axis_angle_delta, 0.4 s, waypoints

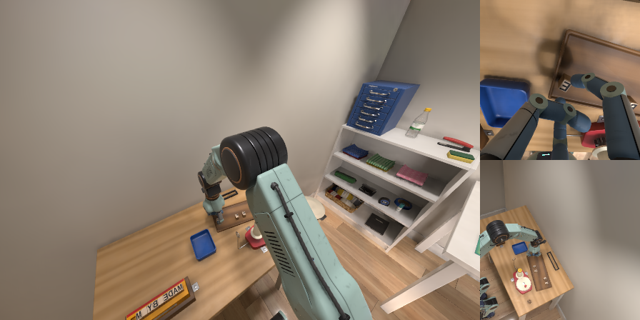R 500 -4 46, -1 -1 -100, -44 -90 1, 37, tips 0 29 102, 22 13 147, -22 13 146. Base. Camera 48 161 706, 68 -46 -57, -56 -83 0

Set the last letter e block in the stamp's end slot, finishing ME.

position: 0.0 0.0 -1.4; rotation: 0.86 0.14 -0.49 0.2; gripper: 3.7; thumb: 0.0 0.0 0.0; index: 0.0 0.0 0.0; middle: 0.0 0.0 0.0
